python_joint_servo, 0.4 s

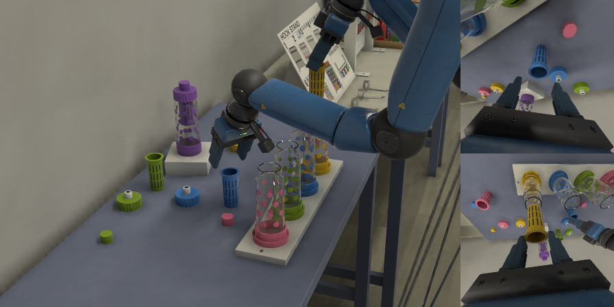R joints -11 -5 142 0 -109 0, 425 -150 296, 46 9 -89, -19 98 0, 44. L joints -14 9 92 11 -75 -23, 563 58 124, 37 -28 -89, 59 81 0, 62. Torso joints 768. Base. Camera 2 1284 793, 37 -82 -44, -92 -39 -4
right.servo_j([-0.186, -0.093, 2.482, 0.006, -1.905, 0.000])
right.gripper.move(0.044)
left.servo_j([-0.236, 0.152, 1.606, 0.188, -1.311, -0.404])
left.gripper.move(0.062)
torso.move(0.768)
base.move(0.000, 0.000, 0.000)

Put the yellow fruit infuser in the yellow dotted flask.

right.servo_j([-0.185, -0.135, 2.442, 0.006, -1.823, -0.002])
right.gripper.move(0.034)
left.servo_j([-0.238, 0.153, 1.538, 0.191, -1.245, -0.415])
